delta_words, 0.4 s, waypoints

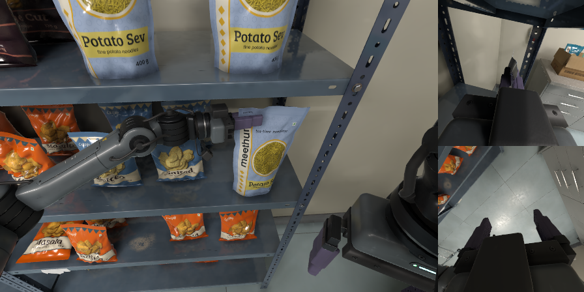R 171 288 82, 0 100 0, 91 0 -42, 94. L 94 298 443, 98 1 22, 22 1 -98, 6. Base. Head 25 41. Camera 576, 0 66 75, 100 0 0

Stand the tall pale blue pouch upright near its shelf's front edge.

R right 0 tipaway 0 L left 22 down 6 near 2 tipaway 0 close 3 B500500500 E502500
